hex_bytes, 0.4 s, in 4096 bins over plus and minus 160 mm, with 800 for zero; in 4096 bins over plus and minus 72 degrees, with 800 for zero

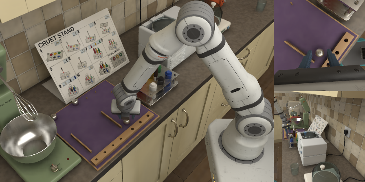R -30 958 815, 1 94 34, 100 0 -4, 43. Base. Camera 1011, 1 70 71, 100 -1 0

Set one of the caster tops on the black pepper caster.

79B80A9128008008009C5800800800
